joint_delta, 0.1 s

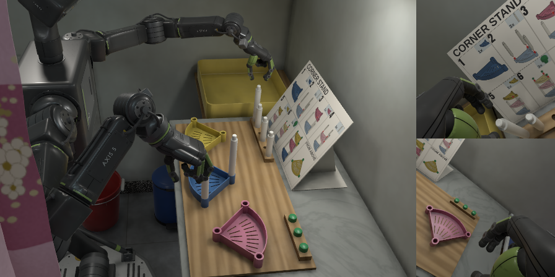R joints 28 84 8 133 85 -93 42, 354 -340 316, 0 0 -100, 100 0 0, 37, tips 15 21 124, 24 72 125, 6 73 125, -10 40 66, -22 39 60. L joints 85 42 -73 67 -114 66 -155, 669 306 221, 1 -1 -100, -100 0 -1, 35, tips 15 -22 124, 24 -72 125, 6 -72 125, -10 -40 66, -21 -39 60. Torso joints 441. Base. Camera 300 -1072 957, 11 80 -59, 99 -12 2

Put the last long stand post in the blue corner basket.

R500501499500500501500501t500500500i500500500m500500500r500501499l500499499 L482504495507492482509494t501496500i499502500m500502500r500500500l500500499 B500500500
